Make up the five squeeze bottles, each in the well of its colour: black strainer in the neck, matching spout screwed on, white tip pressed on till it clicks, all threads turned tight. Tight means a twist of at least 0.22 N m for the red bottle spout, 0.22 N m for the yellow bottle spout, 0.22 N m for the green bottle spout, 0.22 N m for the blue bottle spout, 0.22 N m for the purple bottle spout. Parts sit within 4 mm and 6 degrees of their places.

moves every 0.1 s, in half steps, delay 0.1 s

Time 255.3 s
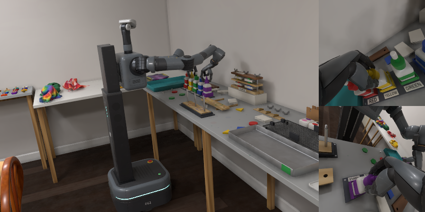C517 R577633827501600500414501550030t516522624i526569625m506568625r487540567e536586758 L554635887500600500408500460031t517478624i526430625m506430625r487460567e454598926

R497500497503604501500t502513497i500495498m500495497r500500497 L496500500500604500500t500495499m500502499e467466519
R499500498502602499500t502517496i499493498m500492497 L498502501500602500500t501489498i500504499m500504498r500500497
R498500501502600499500t502515497r500500497e472478414 L502500504500600500500t501483496i500507498m500508497
R496500502504600498500r500500497 L502500504498598501500r500500497
R496498502504596498500r500500497 L501498502497594499500i499508498m500509497r500500497
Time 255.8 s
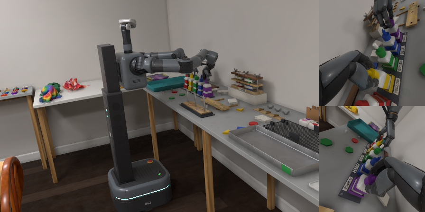C517 R577634826501600498488502599028t516524623i526569624m506568624r487540564e531585732 L554635888499600501413499549028t517476623i526431624m506431624r487460564e449591930

R497498503502590499500r500500497 L500498500497592499500r500500497
R498498505502592499500 L501498502500594500500
R498500505502600499500r500501497e498558505 L502500504500600500500r500500497e581496452
R499500503502608499500 L501500502500608500500e593480438
R503500501502614499500 L502500499503612501500
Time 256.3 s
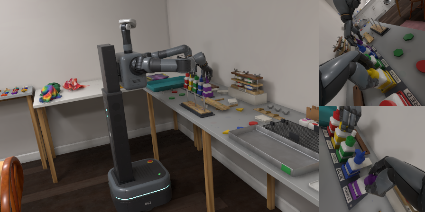C517 R576633827500600498569501573028t516524623i526569624m506568625r487541560e527586725 L554635889501600500482500598028t517476623i525432624m506431624r487460561e465593922

R501498502501594497500t501508499i500496500m500495499 L504498498503594501500t500492498i500504499m500505498
R500496500500550496500t500501500i500499500m500499500r500499501 L502498499501550502500t500499500i500501500m500501500r500500501
R497496499499494498500t500499500i500501500m500501500 L498498501501494502500t500501500i500499500m500499500
R496498500498436501500t500499500i500502500m500502500 L494498502503436501500t500501500i500498500m500498500e445506554
R497500499498402501500t500498500i500502500m500502500 L494500502502402499500t500501500i500497500m500498500
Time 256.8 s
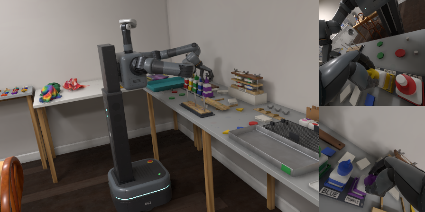C517 R576633827501600500596499529031t516522624i526570625m506569625r487540559e529591730 L555635888500600500533500595031t517478624i526431624m506430625r487460560e476590913

R499500498499396498500t500498500i500503500m500503500 L496500500500396500500t500502500i500497500m500497500
R499500498500398500500t500494500i501505500m500507500r500500503e491464475 L497500499497398499500t500505500i500495500m500495500r500500503e407502562
R501500497500402500500t500496500m500506500r500500505 L499500498497402499500r500500504
R504498498502406499500r500500506 L499500498499406498500i500496500r500500505
R504498498501408502500 L501500497500408500500r500500504
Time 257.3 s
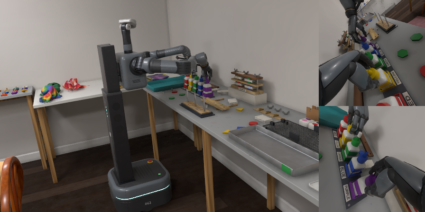C517 R576634827501600498543501590041t516518624i526575625m506576625r487540561e527585724 L554635888500600500452500588040t517481624i526426624m506425625r487460562e457590926

R503498497501408502500r500500503 L501500497499406498500
R502500499500404500500 L500502496499404498500e470506511
R503500501500398500500 L500502496499400498500e490544498
R501498502498392501500 L501502497499394498500
R501498502498388501500e523486623 L502500499499388498500
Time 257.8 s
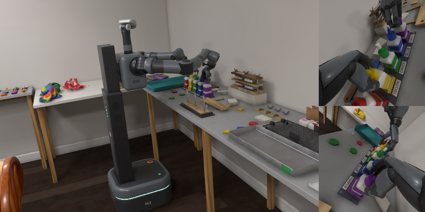C517 R577634826502600500457501591043t516517624i526576625m506577625r487540566e533589739 L554635887499600500402499519043t517483623i526423624m506424625r487460566e448592930

R500502500498396501500t501504500i500497500m500496500 L502498499500396500500t500496500i500503500m500503500
R502498499497438499500t501505500i500495500m500494500 L502496499502436499500t500495500i500504500m500505500
R501498497497478499500 Lt500495500i500504500m500505500
R500498496t500504500i500495500m500494500 Lt500496500i500504500m500505500
R497500499497510499500t500504500i500495500m500494500 L497500499500510500500t500496500i500504500m500505500
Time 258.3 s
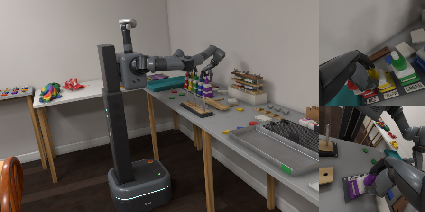C517 R577633827501600501409500543035t517521624i526572625m506572625r487540566e536586761 L554635887500600500412500452035t517479624i526427624m506428625r487460566e456598926

R500502500499552498500t500504500i500495500m500494499e500500439 L498502501500552500500i500504500m500505500
R500502500500590500500t500500499i500499500m500498499 L499502503501590502500t500501500i500504500m500500499
R498502496500604500500t501507498i500498499m500496498 L498500501500604500500t500499500i500499500m500501500
R497500497502604499500t502513497i500495499m500495498r500500497 L497500499500604500500t500492499i500502500m500503499r500500499
R497500499502602499500t502517496i499493498m500493497e471482403 L499500503500600500500t500485497i500504499m500507498r500500497e498472505
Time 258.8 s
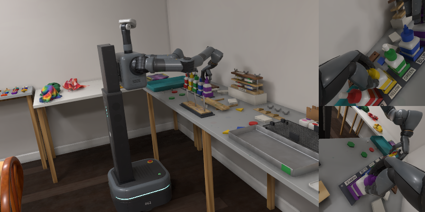C517 R577634826501600498451502587030t516522623i525569625m506568625r487540566e533587739 L554635887499600500401499513031t518478624i526430625m506430625r487460566e448593930

R498500501502602499500t502516497r500500497 L500498504498600501500t500483496i499507498m500508497
R498500501504598498500i499492498m500492498r500500497 L501498502498598501500t500485496i499508498m500508497r500500497
R496500502504592498500m500492498r500500497 L502498499497592499500t500485496i499509498m500509497r500500497
R497500503502590499500 L502498499499590498500
R497500503502596499500r500500497 L501500502500596500500r500500497
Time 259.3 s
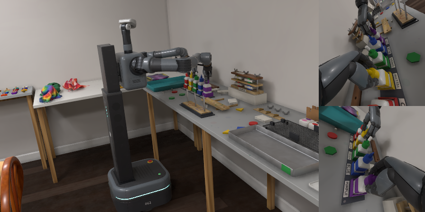C517 R576634827501600498538501593028t517524623i525568624m506568625r487540561e527582725 L554635888500600500447500585028t518475623i526430624m506431624r487460562e458593926

R499500503502604499500e500566511 L501500502500604500500
R501500502502610499500 L502500499500610500500r500499497e599476431
R503500501502612499500r500501498 L502500499503610501500
R501498502501578497500e519514548 L502498499503578501500
R499498503500534496500 L500498500r500499498
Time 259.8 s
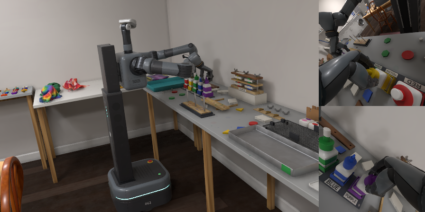C517 R576634827500600500595500532028t516524623i525568624m506568625r487540559e529593731 L554635889501600500530500595027t517475623i526431624m506431624r487459558e477590912

Rr500501499 L497498503502506499500t500486497i499507499m500508498
Lt500490498i500506499m500506499r500499499
hold
Lr500499500
Rt501510498i500495499m500495498r500501500 Lt500493498i500504499m500504498
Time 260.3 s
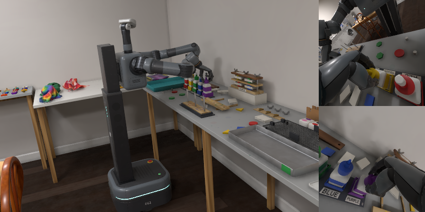C517 R576634827502600500598498517028t517524623i525568624m506568625r487542557e530593734 L554635889501600500543500590028t517475624i526431625m506431625r486458557e481589909

Rt500502500i500499500m500499500r500501500 L498498501t500498500i500501500m500501500r500501500
R498496501498486501500t500499500i500501500m500501500r500499500 L498498501500486500500t500501500i500499500m500499500r500501500
R500498500498444501500t500499500i500501500m500501500r500499500 L498500501500444500500t500501500i500498500m500498500
R499502498499408503500t500498500i500502500m500502500 L498500501500408500500t500501500i500498500m500498500
R497500497500396500500t500498500i500503500m500503500 L496498500500396500500t500502500i500497500m500497500e410508574
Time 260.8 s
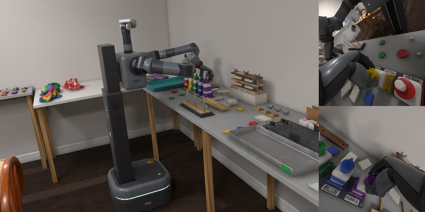C517 R577634828501600499594499534031t517522624i526570625m506569625r487542557e529592731 L555635889501600501527499596032t517478624i526429625m506430625r487458557e477590913

R498498496502398499500t500494500i501506500m500508500r500499502e489460470 L496498500499398498500t500506500i501494500m500493500r500501502
R501498497503402501500t500495500r500499505 L497500499497404499500t500505500i500495500m500495500r500501505
R504498498501406502500t500497500m500504500r500500507 L499502498497406499500r500502506
R503500497500408500500r500499506 L501502497499408498500r500501506
R503498497500408500500r500500505 L501500497499408498500r500500505
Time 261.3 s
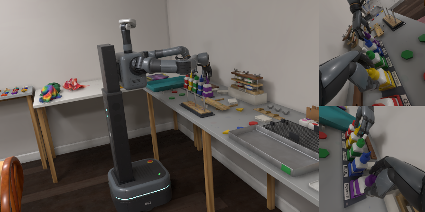C517 R576634827501600499522501598043t516517624i526576625m506577625r487541562e528586727 L554635888499600501433499575043t517483624i526423625m506423625r487460562e452588929

R502500499500404500500 L500500496499406498500m500500499r500500504e468502512
R501500502500398500500r500500502 L499500494499400498500e485542500
R503500501498394501500 L501502497499394498500e506560489
R503500501498390501500 L503502501499390498500
R501500502498392501500t500502500i500498500m500497500e516482626 L503500501499392498500t500497500i500503500m500502500
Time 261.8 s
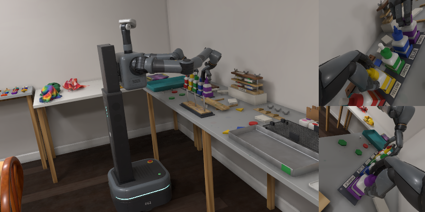C517 R577634826502600500443501582043t516517624i526576625m506577625r487540566e534588744 L554635887499600500400499503043t517483624i526423625m506424624r487460566e448594930

R500500500498428501500t500505500i500495500m500494500 L502498499502426499500t500495500i499506500m500504500
R501496497497472499500 L500496500t500495500m500504500
R500498496497494499500t500505500i500495500m500494500 Lt500495500i499506500m500504500
R499500498497504499500t500504500i500495500m500494500 L497500497500504500500t500496500i499506500m500504500
R498502501497542499500t500504500i500495500m500494500 L497504499500540500500t500496500i499506500m500504501
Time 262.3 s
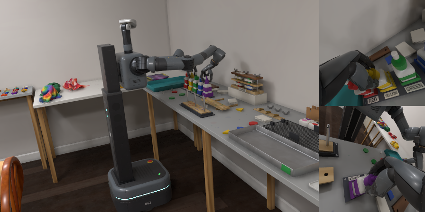C517 R577633827501600500409501542033t517521624i526571625m506571625r487540566e536586762 L554635888500600500412500452033t517478624i526429625m506428624r487460566e455599926

R500502500499584498500t501500500i500499500m500499499 L499504503501582502500t500501500i500501500m500504501
R498502496502604499500t501506499i500498499m500497498e484504378 L499500503501604502500t500496499i500503499m500501500e456468524
R498502494502606499500t502513497i500496498m500494497r500500497 L498500501500606500500t500490498i500506498m500503498r500500498
R497500499503602501500t502517496i499493498m500492497 L499500503499602498500t500483496i499509498m500505497r500500497e491466508
R496500502503600501500r500500497 L500500504497600499500t500483496m500506497
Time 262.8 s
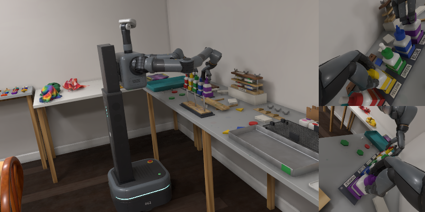C517 R577634826502600498456502590029t516523623i525568624m506568624r487540566e533587740 L554635887499600501402499518029t518477624i525432625m506430625r487460566e448594930

R496500502502576499500m500492498r500500497 L502498504497576499500i499509498m500508497r500500497
R497500503504538498500i499493499r500500497 L500498500497538499500r500500497
hold
Rr500500497 L500498500500502500500r500500497
hold
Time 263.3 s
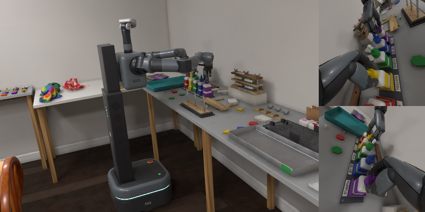C517 R576634827501600500508500600028t516524623i525568625m506568625r487540561e529584728 L554635888500600499424501565027t517475623i525433625m506430624r487460561e450591929

hold
Rr500501498 Lr500499498
hold
L499500503
R499500498r500501499 L501500502r500499499
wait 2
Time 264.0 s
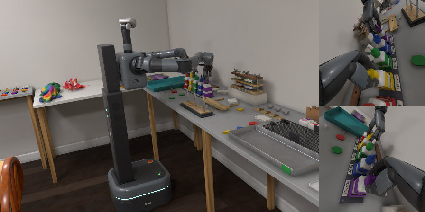C517 R576634827501600500508500600028t516524623i525568625m506568625r487541557e529584728 L554635888500600500424501565027t517475623i525433625m506430624r487459558e450591929

Lt502484496r500499499
L500498500500504500500t502481495i499510497m500510497
L498498501502520499500t503472491i499515496m500514495
L498498501502540499500t503470489i499515495m500515494
L498500501500548500500t503469489i499516495m500515494
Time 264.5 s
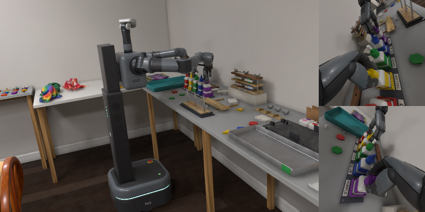C517 R576634827501600500508500600028t516524623i525568625m506568625r487542557e529584728 L554635888501600500431500573026t517475623i525434625m506430624r486457557e451592929

L500500500500550500500
L501498502500550500500
L501498502501550502500
L500500500501552502500
L500500500500552500500
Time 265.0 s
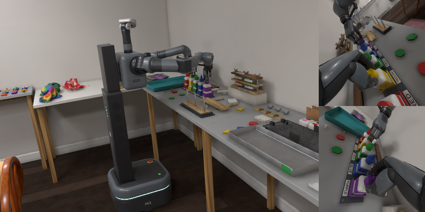C517 R576634827501600500508500600028t516524623i525568625m506568625r487542557e529584727 L554635889500600500476500597026t517474623i525434625m506430624r486457557e463593923

L500500500500550500500
L501498502502550499500e546488469
L500498500502550499500
L500498500502550499500
L502500499501550502500
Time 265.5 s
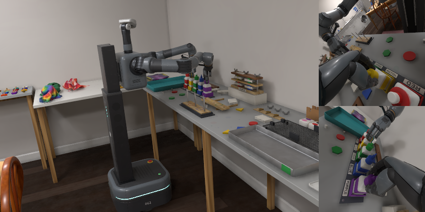C517 R576634827501600500508500600028t516524623i525568625m506568625r487542557e529584727 L554635889501600500518500598026t517474623i525434625m506430624r486457557e473592916

L502500499501546502500
L500500500500530500500
hold
hold
hold
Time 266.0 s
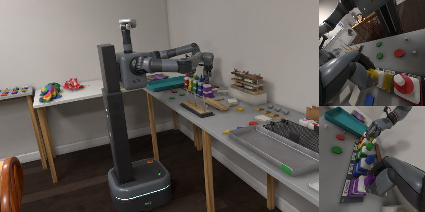C517 R576634827501600500508500600028t516524623i525568625m506568625r487542557e529584727 L554635889501600500543500590026t517474623i525434625m506430624r486457557e481590909

hold
R500500500500520500500t502518496i499491498m500490497r500501500e496488491
R500500500500542500500t503527492i499486496m500485495
R498498501500550500500t503529491i499485496m500485494
R498498501500550500500t504531489i499484495m500483493
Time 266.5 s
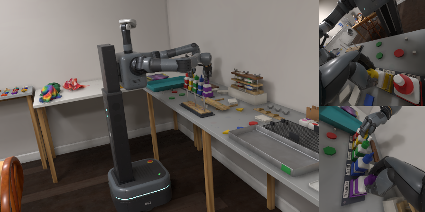C517 R576634827501600499527500596027t516524623i525568625m506568625r486543557e528582726 L554635889501600500543500590026t517474623i525434625m506430624r486457557e480590909

R498498501500550500500
R500500500500552500500
R498500501502552499500
R498500501502550499500
R500500500500550500500
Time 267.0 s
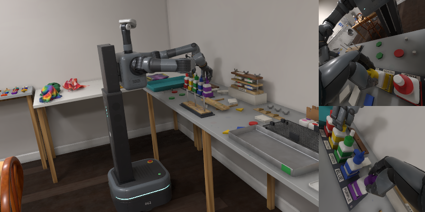C517 R576634827502600500571499570026t515525623i525567625m506568625r486543557e527583724 L554635889501600500543500590026t517474623i525434625m506430624r486457557e480590909

R501500502500552500500e511504521
R499500503500552500500 Le501490502
R498498501500550500500
R498498501500550500500t508530490
R500500500500548500500 Lt504470489m500516493
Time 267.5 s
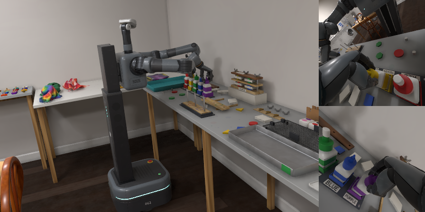C517 R576634827501600500593499536026t512525623i525567624m506568625r486543557e529585729 L554635889500600500543500590026t517474623i525434625m506430624r486457557e480589909

R500500500500532500500
Rt512530490
L499498498
R499500498500498500500
Rt514531490m500481493
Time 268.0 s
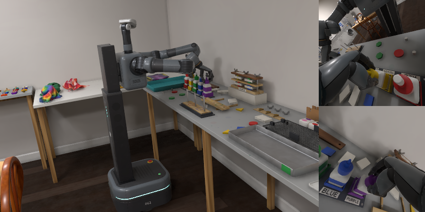C517 R577634828502600500598499519026t511525623i525566624m506569625r486543557e531586733 L554635889500600500543500590026t517474623i525434625m506431624r486457557e480589909

R497498499500502500500
hold
R500500500t514531489
Rt508516496i499493498m500490497 Lt501484496i499508498m500508497
R497498499t499500500i500500501m500500501 L498498501t499500500i500501500m500501500
Rt499499500i500501500m500501500 Lt500501500i500499500m500499500
Rt500499500i500502500m500501500 L500500500t500501500i500498500m500498500
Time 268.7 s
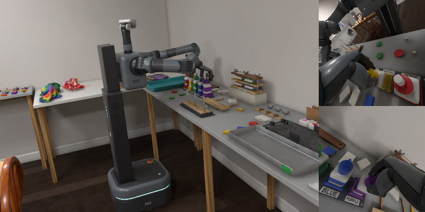C517 R577634827502600500598498520028t512524623i525567625m506569626r486543557e531586733 L554635889501600500543500590027t517476624i525433625m506430624r486457557e480589909

R499492498t501499500i500502499m500502499 L499500498500474500500t500501500i500498500m500498500
R500478496500498500500t501498500i500503500m500502500 L499500498500430500500t500502500i500497500m500498500
R498454490500494500500t503493500i501509500m500508499r500499504 L496500502500398500500t500509500i501491500m500492500r500501504
R494432485500490500500t504494500m500506499r500499505 L494500502500386500500t500509500i501489500m500490500r500502506e398506577
R494430481500484500500t504496500i500505500m500504499r500499505 L496498500497388499500m500493500r500502508
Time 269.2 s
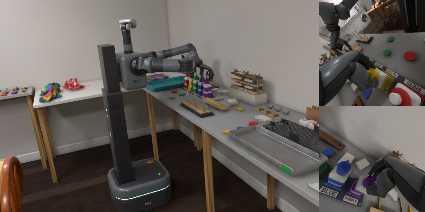C517 R577629826501600500598499521036t512520623i526571625m506573625r486543558e530584731 L554635889500600501501499600036t517479624i526428625m506426624r486458557e470592918

R494448472500482500500t503500500r500499505 L497498497497392499500m500498500
R496470465500476500500t502507500i500495500m500495500r500498505 L498500496499394498500i500499500r500500504
R494494457500470500500t501512500i499490500m500489500 L501502497499400498500
R491510449500464500500t501503500i500499500m500499500 L498502496499404498500e462510512
R488528433498454501500i500499500m500499500r500500501 L498500494499402498500r500500501e480546500
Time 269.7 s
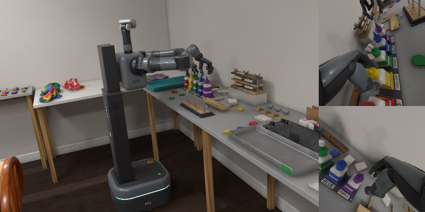C517 R575618818502600500591498540035t516521623i526573625m506573625r487540566e525578721 L553635889499600500418499557050t517487624i527420625m506419624r487459566e449589930

R487542420498444501500t500502500i500496500m500496500 L500500496499394498500
R486554412499438503500t500503500i500495500m500495500 L502500499499388498500
R485554411501436502500i500495500m500495500 L504498498502390499500
R486554408501436502500t500504500i500497500m500497500 L502500499502424499500
R486554408498436501500t500504499i500497499m500497499r500500499 L503500501502466499500
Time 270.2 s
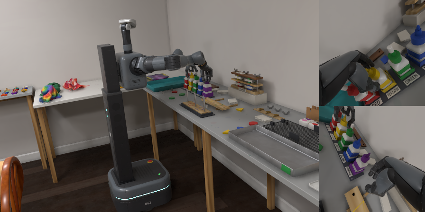C517 R571629798501600499560500580026t517525623i525567625m506568625r487540567e509572703 L553635888500600499406499465050t517487624i527420625m506420624r487459567e452599927

R485554411498436501500t500499500i500499500m500499500r500500501
R484552413500434500500t500501500i500499500m500499500r500501500
R484552413501434502500t500506499i500497499m500497499r500500499
R484550413499436503500t500501500i500501500m500500501r500500499e508510503 L499500498
R487544425498444501500i500501500m500501500r500499500
